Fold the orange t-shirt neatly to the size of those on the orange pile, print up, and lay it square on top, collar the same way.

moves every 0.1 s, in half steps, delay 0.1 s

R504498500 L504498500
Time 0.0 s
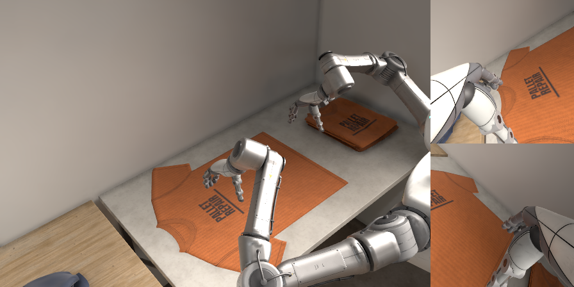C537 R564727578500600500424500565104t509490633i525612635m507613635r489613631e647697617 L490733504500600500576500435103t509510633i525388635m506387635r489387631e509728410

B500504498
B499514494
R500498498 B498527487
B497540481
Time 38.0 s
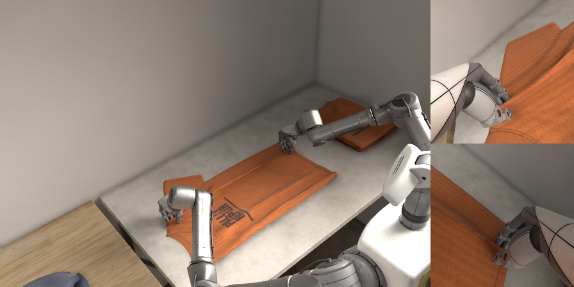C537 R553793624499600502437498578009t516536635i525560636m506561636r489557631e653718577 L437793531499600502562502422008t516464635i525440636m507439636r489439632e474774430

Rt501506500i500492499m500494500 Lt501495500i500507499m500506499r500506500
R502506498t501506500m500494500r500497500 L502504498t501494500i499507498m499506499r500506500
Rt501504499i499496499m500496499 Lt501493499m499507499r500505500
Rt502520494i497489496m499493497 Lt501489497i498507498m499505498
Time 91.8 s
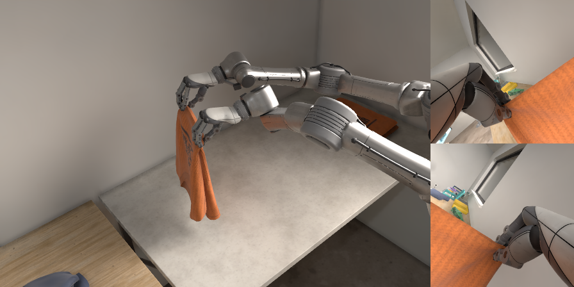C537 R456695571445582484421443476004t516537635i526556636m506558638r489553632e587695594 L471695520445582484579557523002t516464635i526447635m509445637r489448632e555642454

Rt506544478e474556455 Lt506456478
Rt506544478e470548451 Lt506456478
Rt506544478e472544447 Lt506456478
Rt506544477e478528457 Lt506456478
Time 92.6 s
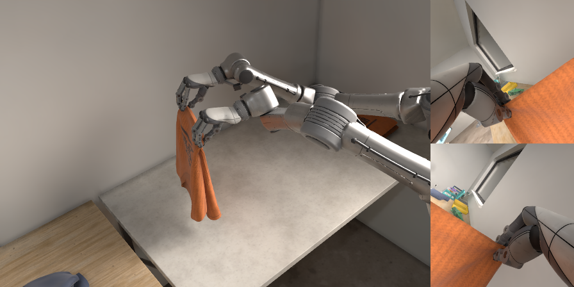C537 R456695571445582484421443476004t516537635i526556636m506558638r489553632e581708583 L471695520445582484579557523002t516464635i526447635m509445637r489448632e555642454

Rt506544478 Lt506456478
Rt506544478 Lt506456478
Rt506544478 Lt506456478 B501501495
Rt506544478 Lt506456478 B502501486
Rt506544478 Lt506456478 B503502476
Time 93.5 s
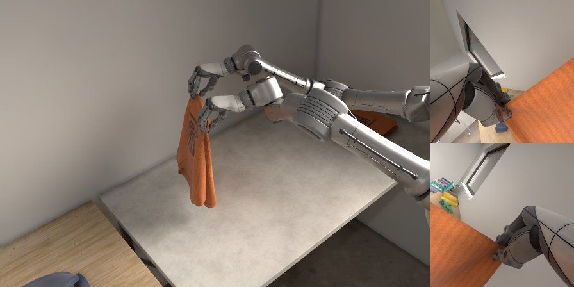C537 R469695598443582492419443487004t516537635i526556636m506558638r489553632e595708593 L477695546443582492581557512002t516465635i526447635m509445637r489448632e552642469

Rt506544478 Lt506456478 B508505434
Rt506544478 Lt506456478 B509505428
Rt506544478 Lt506456478 B510506423
Rt506544478 Lt506456478 B510506420
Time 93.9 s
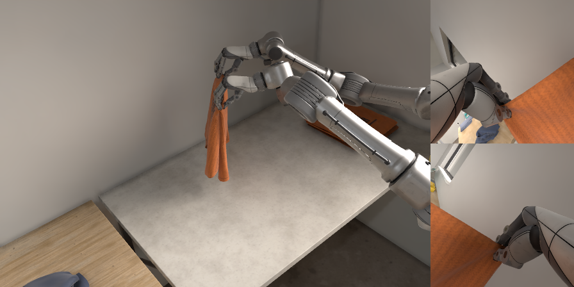C537 R496695635443582504418443504004t516537635i526556636m506558638r489553632e618708604 L493695582443582504582557495002t516465635i526448635m509445637r489448632e550642492

Rt506544478 Lt506456478 B510506417
Rt506544478 Lt506456478 B510506417
Rt506544478 Lt506456478 B510506417
Rt506544478 Lt506456478 B510506419
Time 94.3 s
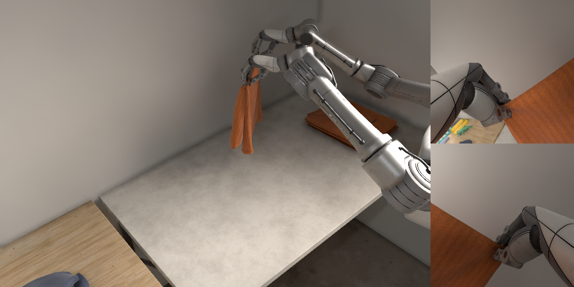C537 R537695670445582518422443524004t516537635i526556636m506558638r489552632e648708610 L521695620445582517578557475002t516465635i526448635m509445637r489448632e554642518

Rt506544478 Lt506456478 B510506422
Rt506544478 Lt506456478 B509506426
Rt506544478 Lt506456478 B509505431
Rt506544478 Lt506456478 B508505437
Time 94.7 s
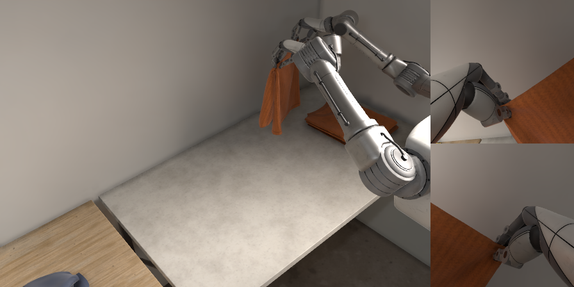C537 R580695693451582529429443541003t516537635i526556636m506558638r489552632e675708610 L553695647451582529571557459002t516465635i526448635m509445637r489448632e564642541

R500496494t506544478 Lt506456478 B507504445
Rt506544478 Lt506456478 B506504452
Rt506544478 Lt506456478 B505503461
Rt506544478 Lt506456478 B503502471
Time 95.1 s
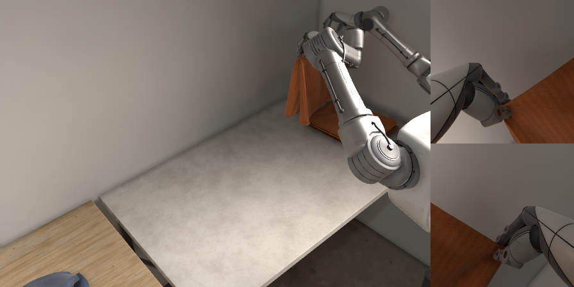C537 R610695702455582536436443550003t516537635i526555636m506558638r489552632e692708607 L578695661455582536564557449002t516465635i526448635m509445637r489448632e572642554

Rt506544478 Lt506456478 B502501481
Rt506544478 Lt506456478
Rt506544478 Lt506456478
Rt506544478 Lt506456478
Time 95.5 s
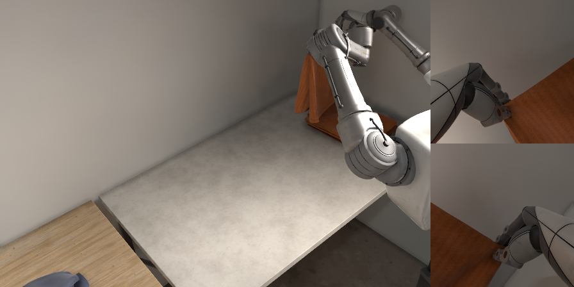C537 R618695704457582537437443553003t516537635i526555636m506558638r489552632e697708606 L584695664456582537562557447002t516465635i526448635m509445637r489448632e575642557

Rt506544478 Lt506456478
Rt506544478 Lt506456478
Rt506544478 Lt506456478
Rt506544478 Lt506456478
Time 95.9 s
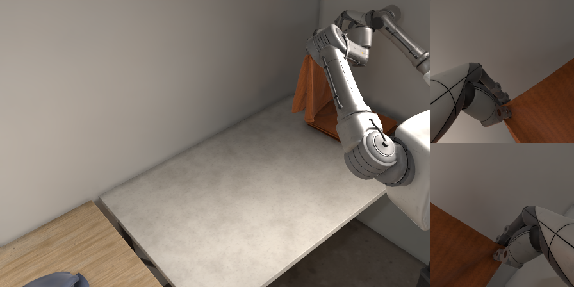C537 R618695704457582538437443553003t516537635i526555636m506558638r489552632e697708606 L583695664457582537562557447002t516465635i526448635m509445637r489448632e575642557

Rt506544478 Lt506456478
Rt506544478 Lt506456478
Rt506544478 Lt506456478
Rt506544478 Lt506456478
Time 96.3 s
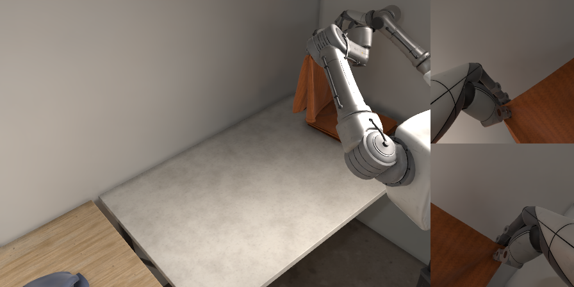C537 R618695704457582538437443553003t516537635i526555636m506558638r489552632e696708606 L583695664457582537562557447002t516465635i526448635m509445637r489448632e575642557

Rt506544478 Lt506456478
Rt506544478 Lt506456478
Rt506544478 Lt506456478
Rt506544478 Lt506456478
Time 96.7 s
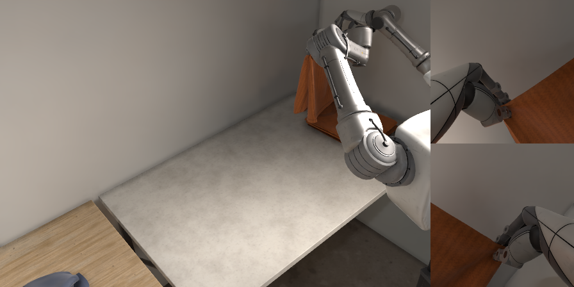C537 R618695704457582538437443553003t516537635i526555636m506558638r489552632e696708606 L583695664457582537562557447002t516465635i526448635m509445637r489448632e575642557

Rt506544478 Lt506456478
Rt506544478 Lt506456478
Rt506544478 Lt506456478
Rt506544478 Lt506456478
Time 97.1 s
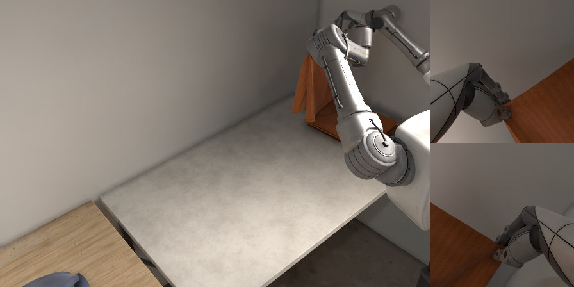C537 R618695704457582538437443553003t516537635i526555636m506558638r489552632e696708606 L583695664457582537562557447002t516465635i526448635m509445637r489448632e575642557

Rt506544478 Lt506456478
Rt506544478 Lt506456478
Rt506544478 Lt506456478
Rt506544478 Lt506456478
Rt506544478 Lt506456478
Rt506544478 Lt506456478
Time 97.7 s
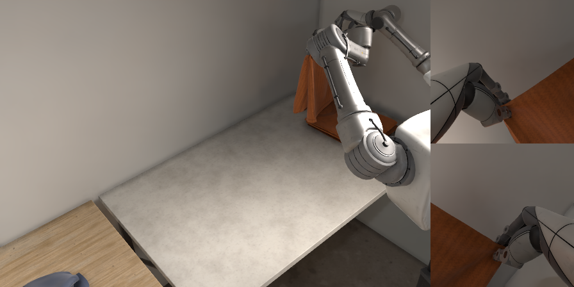C537 R618695704457582538437443553003t516537635i526555636m506558638r489552632e696708606 L583695664457582537562557447002t516465635i526448635m509445637r489448632e575642557

Rt506544478 Lt506456478
Rt506544478 Lt506456478
Rt506544478 Lt506456478
R498498498t506544478 L498498498t506456478
R498500506502502502500t506544478 L496500506502502502500t506456478
R497502512502504504500t506544478 L491502516504504504500t506456478
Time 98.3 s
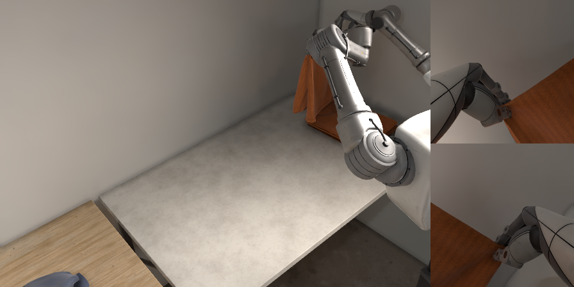C537 R618695704457582538437443553003t516537635i526555636m506558638r489552632e696708606 L583695664457582538562557447002t516465635i526448635m509445637r489448632e575643557

R497502516504506506500t506544478 L489504522504504504500t506456478
R497504520504506506500t506544478 L489504526504506504500t506456478
R497504522506506506500t506544478 L489506530506508506500t506456478
R497504522506508506500t506544478 L487506531508508506500t506456478
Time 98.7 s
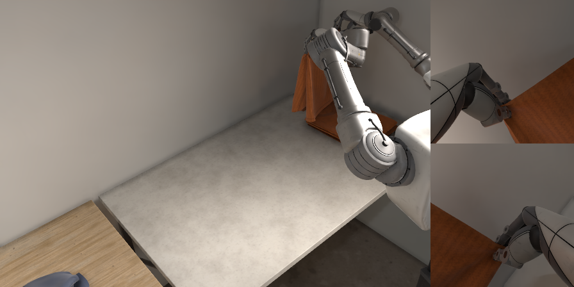C537 R617696709455579541442439554003t516537635i526555636m506558638r489552632e693708606 L581696670455579541559561446002t516465635i526448635m509445637r489448632e575647559

R495504524508508506500t506544478 L487506533508508506500t506456478
R495506524508508506500t506544478 L487506533508508506500t506456478
R495506526508508506500t506544478 L487504533508508506500t506456478
R497506524506508506500t506544478 L485506533508508506500t506456478e501556516
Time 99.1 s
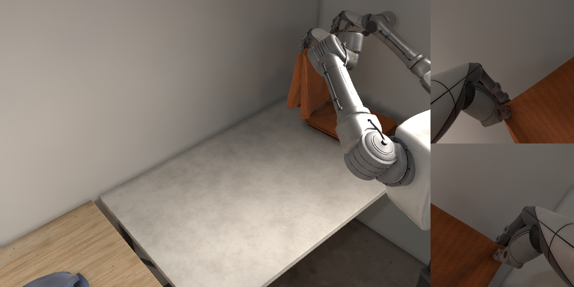C537 R616698715453575547447434553003t516537635i526556636m506558638r489552632e690708606 L579698678454575547553566446002t516465635i526448635m509445637r489448632e576654562

R497504522506508506500t506544478 L487506533508508506500t506456478
R495506522506508504500t506544478 L487508531506508506500t506456478
R495504520508508504500t506544478 L489504528506506504500t506456478
R497502516506506504500t506544478 L489502524508506504500t506456478
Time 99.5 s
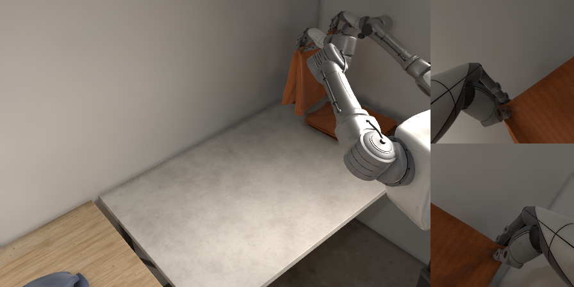C537 R616699722453571552453430553003t516537635i526556636m506558638r489552632e685707605 L576699686453571552547570446002t516465635i526448635m509445637r489448632e577663564

R497502512506506504500t506544478 L491502520506506504500t506456478e508558510
R498506508t506544478 L493508514504504502500t506456478
R500518500t506544478 L496522504t506456478
R504528492t506544478 L500530494t506456478
